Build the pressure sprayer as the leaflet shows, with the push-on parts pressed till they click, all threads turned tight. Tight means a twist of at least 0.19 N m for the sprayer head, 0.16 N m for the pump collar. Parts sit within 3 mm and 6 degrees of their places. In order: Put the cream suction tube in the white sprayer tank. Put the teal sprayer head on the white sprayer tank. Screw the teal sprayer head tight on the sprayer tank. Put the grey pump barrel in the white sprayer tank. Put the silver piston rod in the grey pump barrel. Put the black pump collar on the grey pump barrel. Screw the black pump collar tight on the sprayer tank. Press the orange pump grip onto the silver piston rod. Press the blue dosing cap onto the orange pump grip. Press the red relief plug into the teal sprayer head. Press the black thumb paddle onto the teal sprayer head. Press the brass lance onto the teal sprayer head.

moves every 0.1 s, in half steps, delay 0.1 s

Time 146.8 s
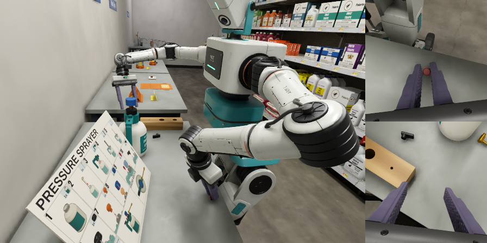C524 R434603518525589461416500446070e487532571 L536629388535591522553500415013e556533323

hold
hold
L500478500
L495454504500498500500
L475436519498492501500
L452428534498484501500
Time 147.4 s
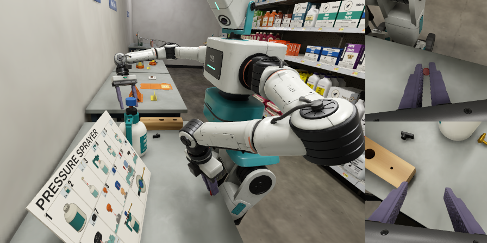C524 R434603518525589461416500446070e487531571 L534622389534591522555500416012e558532323

L430424550497478503500
L415426561497470503500
Re500502500 L408428568499466503500e413470522
L405430571501464502500e414464528
L403434569501464502500
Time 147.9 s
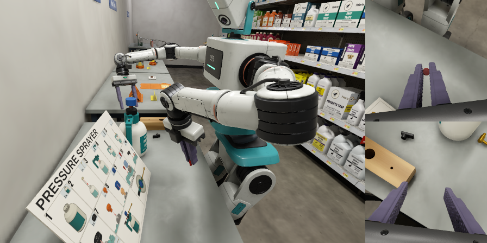C524 R434603518525589461416500446070e487532571 L513602404526593526574499432012e542526325

L403436569501464502500
L401436570501464504500
L401438572501462504500
L401440572503462501500e435464553
L401440570504462501500e441462557
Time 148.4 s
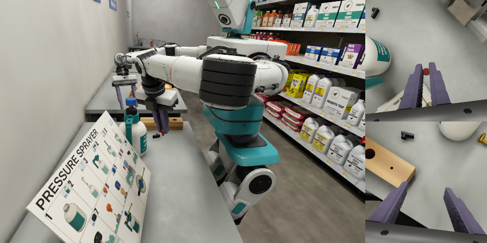C524 R434603518525589461416500446070e487532571 L487585423514593533592500462012e520518337

L399442571504462501500e444466560
L399446571504462501500
L407456568504466501500
L416470559505470503500
L436490542505476503500
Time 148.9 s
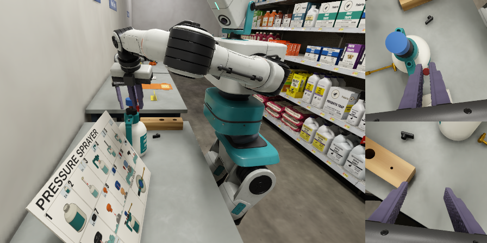C524 R434603518525589461416500446070e487532571 L460571442503592539600499494012e505509354

L458506526504484501500
L480510511503492501500
L494506502
hold
hold
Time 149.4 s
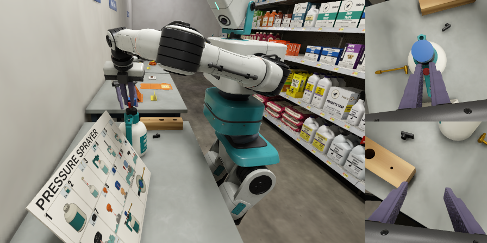C524 R434603518525589461416500446070e487532571 L452571447498591541600500504012e500509360

hold
L500514500499500498500
L500528500
L500532500
L502528499
L503524501
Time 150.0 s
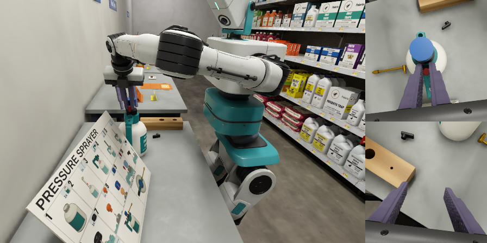C524 R434603518525589461416500446070e487532571 L452576447499591541600499504012e500512360

L500520500
hold
L500504500
hold
hold
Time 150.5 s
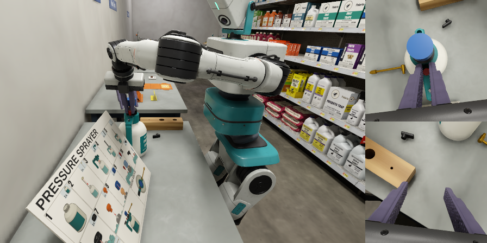C524 R434603518525589461416500446070e487532571 L453580447499591541600500504012e500514360

hold
L501516502
L499528503e499502503
L499534504e496506506
L499540504
L499534504
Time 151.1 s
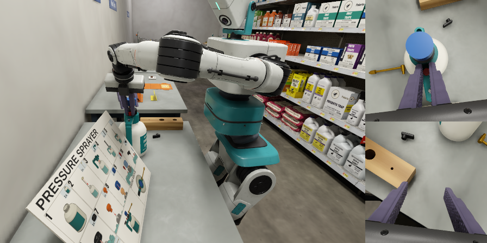C524 R434603518525589461416500446070e487532571 L452582447498591541600500505013e499514360

hold
L503524501
L502514499
L501504497
L503494495
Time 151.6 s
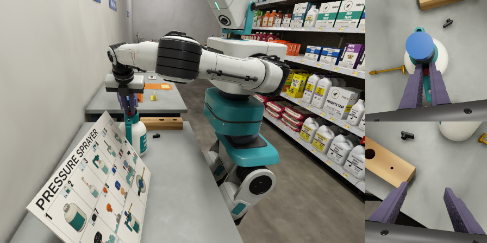C524 R434604519525589461416500446070e487532571 L452582447498591542600500505012e499514360

L503490495
hold
hold
hold
hold
L498502501
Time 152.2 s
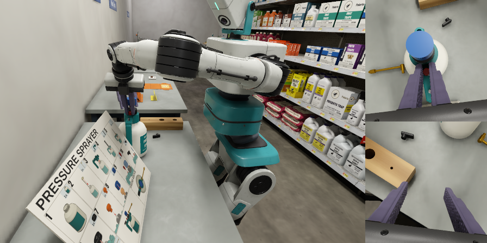C524 R434603518525589461416500446070e487532571 L453581446499591540600499504012e500513360

L499506503500498500512
hold
L502504499500500500500
hold
hold
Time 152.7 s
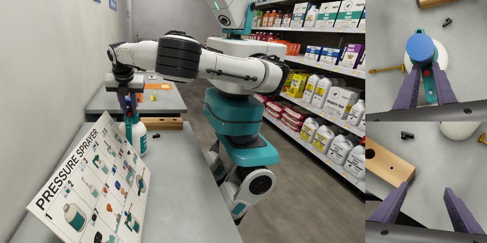C524 R434603518525589461416500446070e487532571 L453582447498591541600499505024e499513360

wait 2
R512504492502500499500 L499480492
R528510483503500501500 L502460480
R548512472503502503500 L504448461
R564514463505502503500 L509448443
R579518453506502504500 L512458414
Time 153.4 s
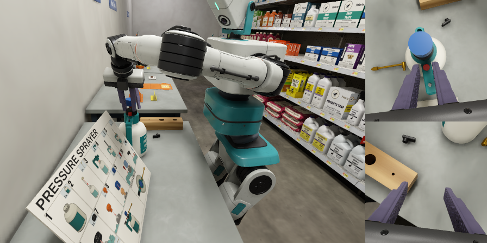C524 R440605515524590463416500446070e490532574 L453575442498591541600499505024e502511357

R588520448506502504496 L518474387
R591520445508502504500 L522486373e569504429
R590524446507502502500 L522492373
R577530452505502503500 L519498384
R561532461503502503500 L517500398
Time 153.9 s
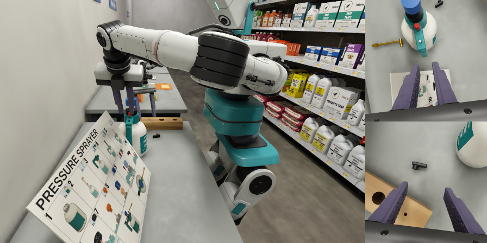C524 R463611501519593468415500448070e496532580 L458567413498591541600500505024e519511339

R539532472503500501500 L513500422
R522528482502500499500 L511500448
R508518493 L504502473
hold
hold
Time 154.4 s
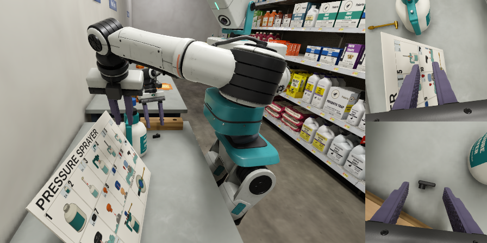C524 R473618495518594471414500449066e495535578 L461567394498591541600500505024e529514332

R500500500
R500502500500502500490
R501514497501512502500e503498503
R503530495501520502500e503504501
R503542489500516500500e497512497
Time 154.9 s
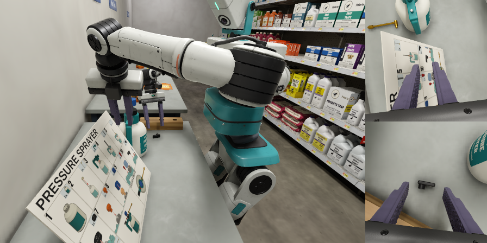C524 R473620494516594470412500452065e495535578 L461567394499591541600499505024e528514332

R506550485e491520490
R506544485e487518487
R505532490e491512490
R503516495
R501506497500500500460
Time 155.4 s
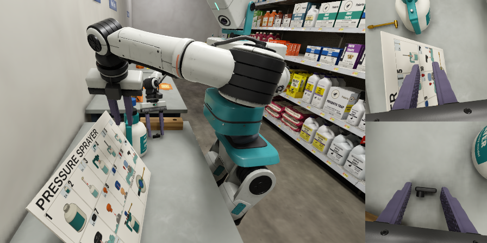C524 R474631491514594469409500458056e493539576 L461567394499591541600499505024e528514332

R500502500500500500460
R500502500500500500460
hold
R500500500500500500460
R500500500500500500490
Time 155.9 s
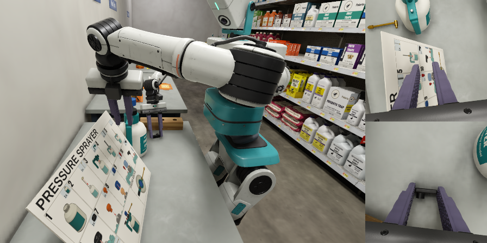C524 R474632491514594469409500458040e493540575 L461567394499591541600499505024e528514332

R500500500500500500490
R500500500500500500490
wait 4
R500478500 L502500520500506506500
R499454498497500499500 L506500544500512513500e499492503
R498440494489496493500 L512498568500516519500
R496434489480490483500 L514496588499522523512
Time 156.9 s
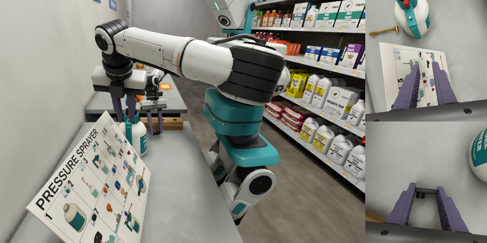C524 R474625491515593468409500458040e494538577 L462567401495591541600506499024e528514333

R491428480470486474500 L515494604497526528500
R485420473463484470500 L518492614497528530500
R484416470458482467500 L519492618495528531500e460476532
R483412468454482469500 L519492618495528531500e453468543
R481410468452484467500 L519494618495528531500e446468555
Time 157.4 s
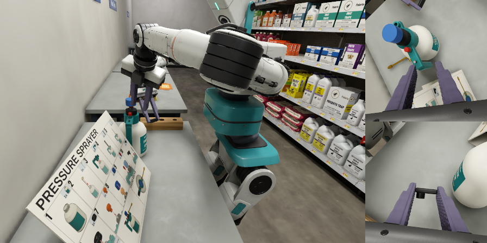C524 R471604485543572445417507444040e493537576 L467566430481590540591531474036e521510338

R480412471452484467500 L519496618493528532500e442468567
R481420473455486471500 L517498618491528530500e438466581
R482430476460490475500 L512500616491528530500e441466591
R489448485471494482500 L508508603490524528500e449472590
R494468489481496487500 L503514585491520524500e458482583
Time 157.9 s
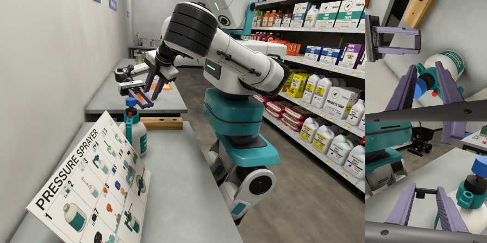C524 R465583478565532431426502433040e484544565 L471565462466585540569551449036e505500358

R496484495 L496518560493516517500e470494562
R497496499497500499500 L493520536495512512500e481504538
L493514517e491506518
hold
hold
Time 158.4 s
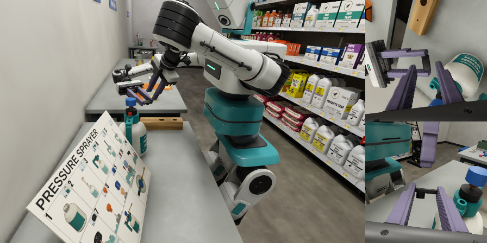C524 R465580477566525430427501432040e483546562 L470570474460583539557556439036e497498373

hold
hold
L494516506501500502497
L485530513
L481538519
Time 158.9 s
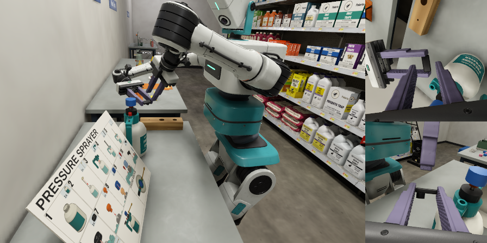C524 R465580477566525430427501432040e483546562 L468573475459582540556557440036e496500375

L479540519
L482536516
L487526511
L494512506
L499504503500500500467
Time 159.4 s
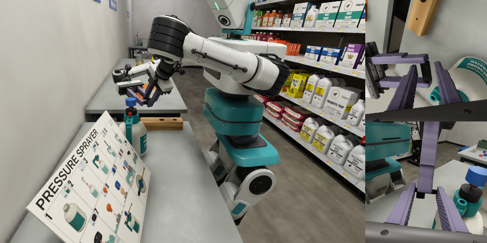C524 R465580477566525430427501432040e483546562 L465581479459582539556557440033e493505379

hold
hold
L500500500
hold
hold
R500500500500500500517
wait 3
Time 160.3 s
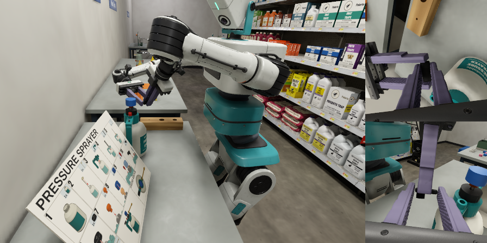C524 R465580477566525429427501432054e483546562 L464581479459582539556557440017e493506379

hold
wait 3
R488496514
R472490530
R462486540503500501500
R462486546508498506500 L500498500
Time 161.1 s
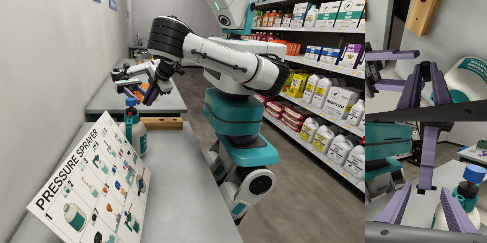C524 R461578481566525429427501432057e482545562 L464581479459582539556557440017e493506379

R470488556519500519500 L498486494501496496500
R477492566530500528500 L496470487499488490500
R484492575536500534500e522440543 L494450477498480482500
R487492576540500538500e527440544 L493434465496474476500
R489494569536500534500e530450541 L488422445495466470500
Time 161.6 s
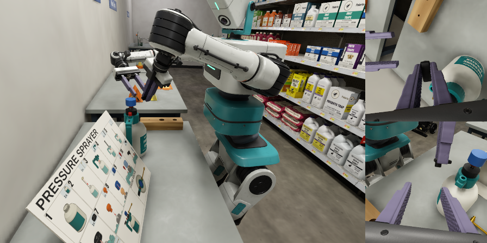C524 R454576498557555439427501432057e484535567 L463573475464587535568550446017e494502378

R489494558533500529500 L482418426493460465500
R493496542524500522500 L478434406493456465500
R496496527516498516500 L474460393489456466500e519480473
R498500513509498508500 L470500390486454469500e510494480
R499500504 L470534394484454471500e501510485
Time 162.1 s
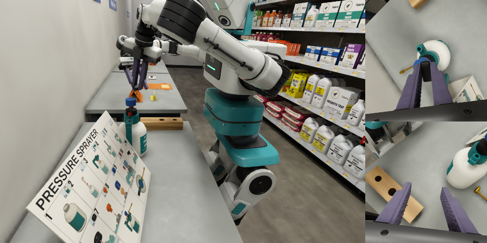C524 R452574510542579455427500432057e490526575 L458556452483597517595521476017e500495372

L479562414484458476500e492522494
L487570439485462480500e487522506
L494560468487472485500
L498544486491482490500
L501524496495490497500
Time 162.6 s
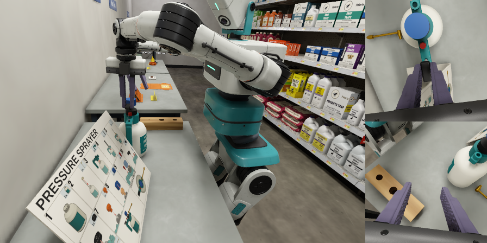C524 R452574511542579456427501432057e490526575 L454571435499600502600500508017e498500371

hold
hold
hold
L499518496
L498534494
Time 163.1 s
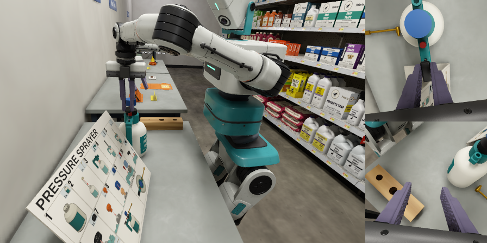C524 R452574511542579456427501432057e490526575 L454574434500600501599500511017e497500372

L499538496501500497500
L500530500
L500526500500500500500
L500522500
L500522500
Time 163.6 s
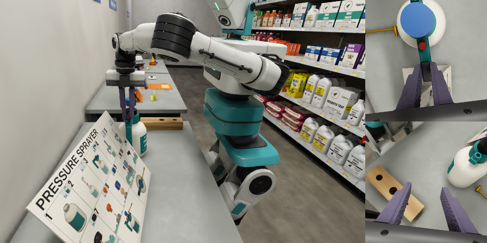C524 R452574511542579456427500432057e490526575 L454581433500600501599500511017e496504371

hold
hold
hold
L501502502
L500482506
L500462506
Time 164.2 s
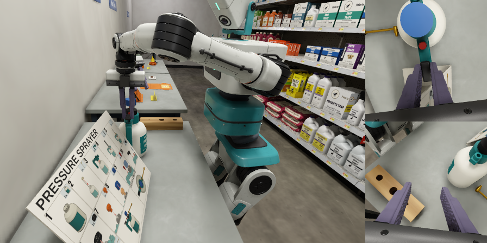C524 R452574511542579456427500432057e490526575 L454581433500600501599500511017e496504371

L501452502
L502470499
hold
hold
hold
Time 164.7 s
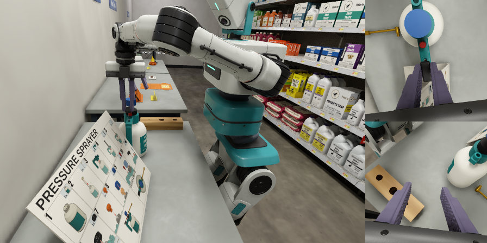C524 R452574511542579456427501432057e490526575 L454573434501600501599499511017e497501372

L499516498501500502500
L499534496
L499538496
L500532500
L500526500
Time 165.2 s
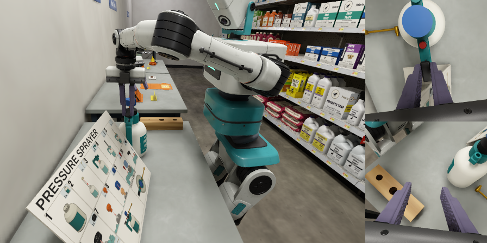C524 R452574511542579456427501432057e490526575 L454579434500600501599500511017e496504371

L500522500
L500516500
L500506500
L500504500498500501500
hold
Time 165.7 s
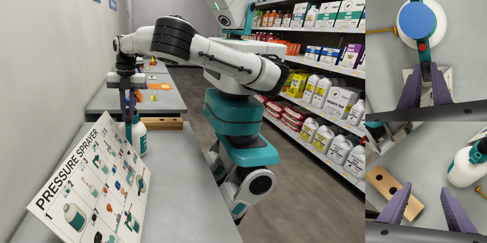C524 R452574511542579456427500432057e490526575 L454583434500600501599500511017e496506371

L500506500
L500512500
L500518500
L500528500e498506501
L500536500e496510501
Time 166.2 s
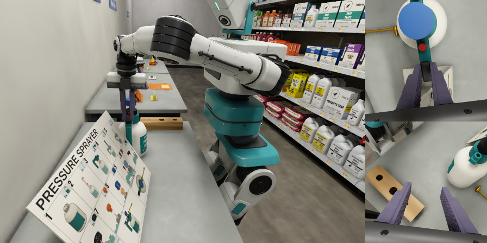C524 R452574511542579456427500432057e490526575 L454583434499600500599501511017e496506371

L499538498e496512501
hold
L500528500
L500518500
L500510500
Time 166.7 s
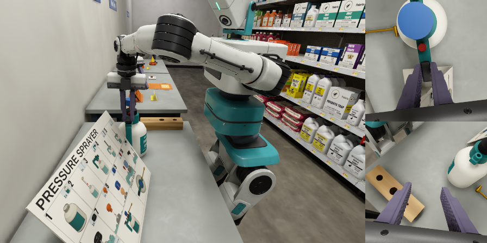C524 R453574511542579456427500432057e490526575 L454583434499600501599501511017e496505371

L500504500
hold
hold
L500502500
L500500500500500500512
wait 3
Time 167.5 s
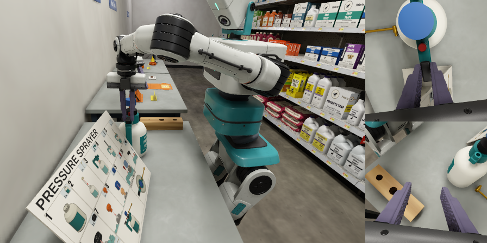C524 R452574511542579456427501432057e490526575 L454583434500600500599500511017e496505372

hold
hold
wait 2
R489512487500496506500 L500480500
R477524469498490513500 L501460497
R467534450496484520500 L510446491
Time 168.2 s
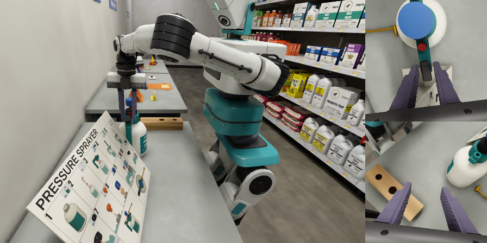C524 R451576509541580456429498430057e489526573 L454580434499600500599501511029e497503371

R456544436497480524489 L524446482
R446550425497476530500 L553456464
R441556416498472532476 L578472443
R438556413500470534500 L592484432
R438556413500470534500 L595492431e568492417
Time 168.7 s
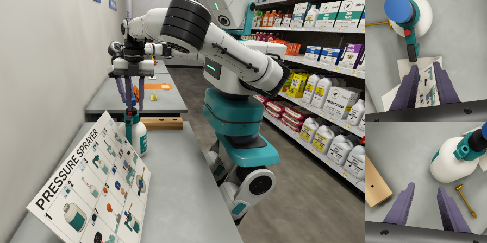C524 R439587492531587461446482418034e480529561 L464570426499600500599501511029e504498361

R437558415500470534500 L589498437e565496428
R439560417502468533500 L578500447e559502441
R439562417504468532500 L557500461
R442562420506470532500 L538500473
R450562430505472528500 L519500487
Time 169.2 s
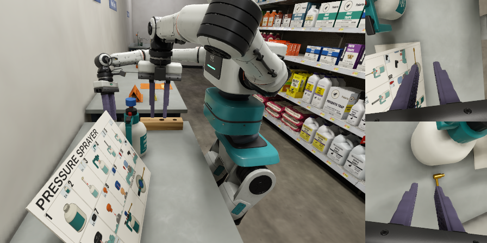C524 R423603469515594470480473406033e469534538 L486568411499600501599501511029e521498343

R461558445506476523500
R474548464504482518500
R484536478502488514500
R493520492502494508500
hold
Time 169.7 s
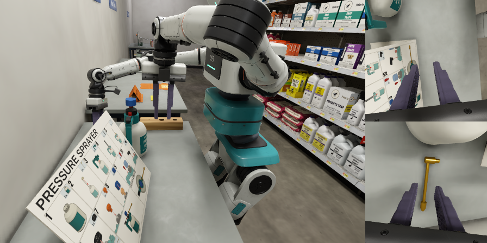C524 R414617455503597475504475403033e468539521 L488568409499600500599501511029e522498342

hold
hold
R494516496500498500490
R491534490498494501500
R496548487 L499500498
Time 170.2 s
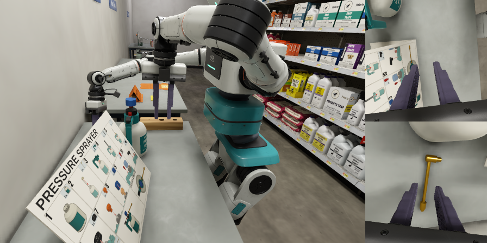C524 R413620454502597476507476403033e468540519 L488568409500600500599500511029e522498342

R498550488
R501542491
R499532492
R499516496501500502500
R501506497501500502477
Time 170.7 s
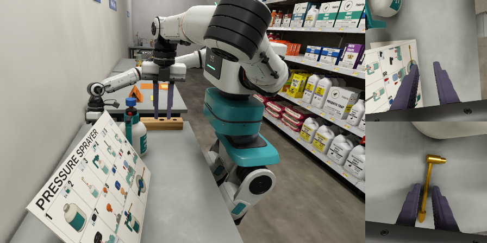C524 R413631452502597475508475403023e470547512 L488568409500600500599500511029e522498341

hold
hold
R498502501
hold
hold
hold
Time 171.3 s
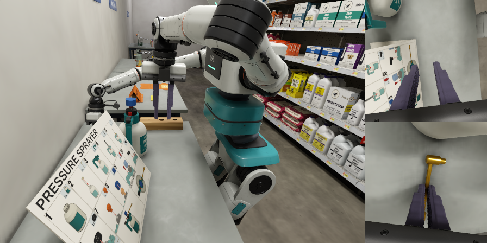C524 R413631452502597475508475403006e470547512 L488568409500600500599500511029e522498341

hold
R500480500
R500454500499504498500
R504426501497518490500
R511408503491534480500
R516392505489552468500
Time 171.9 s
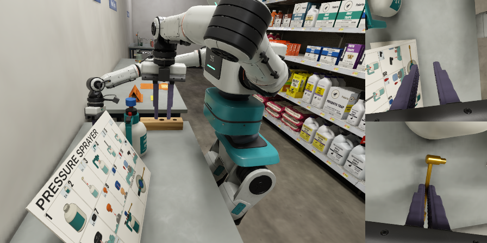C524 R413622452503597474502474403006e468543516 L488568409500600500599500511029e522498341

R521384508489566459500 L499500503
R525384511489570453500 L487492517501508504500
R530388514490570451500 L474482536501518508500
R532392515493568447500e502462539 L458472560500528513500
R535394518497566444500 L445462577499534515505
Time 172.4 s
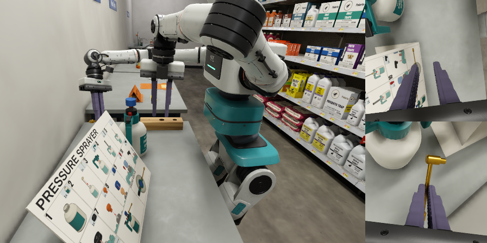C524 R419592454518589459439477424006e467532527 L486566413497600501600503504029e520497344

R539400523500564441500 L436454588498540520500
R545404528503562438500 L432450596499544521500e458470577
R552408531507560437500 L429448599497544522500
R559418538509556436500 L428448597495544523500
R565436546510554434500e527490575 L428450597493544523500
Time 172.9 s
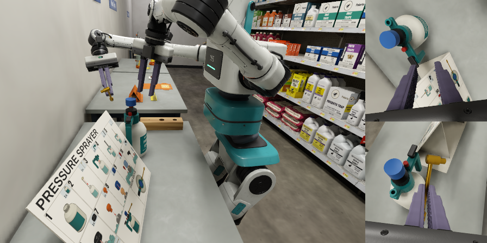C524 R430565461534576444406523473006e470524539 L468554436481598503593519468034e507489364

R574458552511550431500e533500582 L428454597491544524500
R569488549513544435500e535514575 L430466590490540522500
R557516540512536441500e535522562 L436480575490534520500e490498541
R538528526510526455500 L447500551492526515500e490506547
R521524514507516470500 L462514527493516511500e493512530
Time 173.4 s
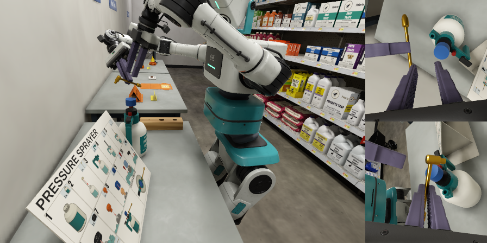C524 R448557473547558433433572517006e478525560 L450544461463593506568531434034e500486386

R510514505504508486500 L480512511498508507500
L494504502
hold
hold
L492516501500500500497
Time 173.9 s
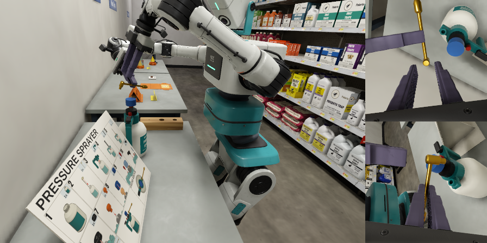C524 R451560475549554432445580524006e480528563 L445546465459591506561532428034e499488390

L484532503
L480544502
L480546502
L484538503
L488528502
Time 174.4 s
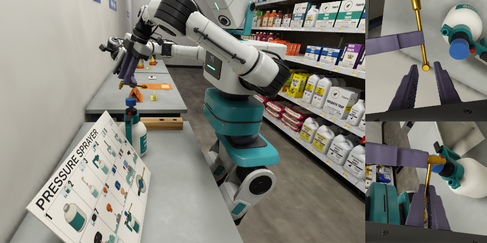C524 R451560475549554432445580524006e480528563 L441554465459591506561532428031e496492391

L494514502
L498504501500500500469
hold
L500502500
hold
